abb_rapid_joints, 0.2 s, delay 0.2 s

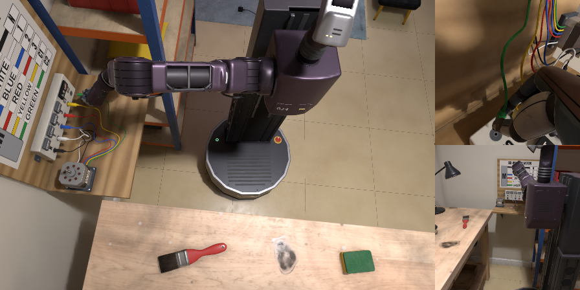R joints -35 121 -92 107 -43 -62 130, 22 -691 74, -32 -85 -42, 90 -12 -43, 0, tips 13 30 105, 13 50 106, 6 37 55, -8 36 49, -18 35 44. Torso joints 678. Base. Camera 522 -292 998, -32 6 -94, 2 100 6
MoveAbsJ [-35.2,120.6,-92.3,106.6,-42.7,-62.1,129.7], vmax, fine, tool0;
g_MoveTo 0.5;
Set_thumb [13.1,30.5,104.7];
Set_index [13.1,49.8,105.7];
Set_middle [5.6,37.2,54.8];
Set_ring [-8.1,35.6,48.5];
Set_little [-18.4,34.7,44.3];
Set_torso [677.9];
Set_base [0.0,0.0,0.0];

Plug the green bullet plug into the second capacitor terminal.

MoveAbsJ [-34.9,119.7,-93.2,104.7,-44.4,-62.6,130.6], vmax, fine, tool0;
g_MoveTo 0.0;
Set_thumb [12.4,36.8,102.7];
Set_index [14.1,43.6,103.7];
Set_middle [5.6,37.2,56.6];
Set_ring [-8.1,34.6,50.5];
Set_little [-17.6,34.1,44.6];
Set_base [0.0,0.1,0.0];
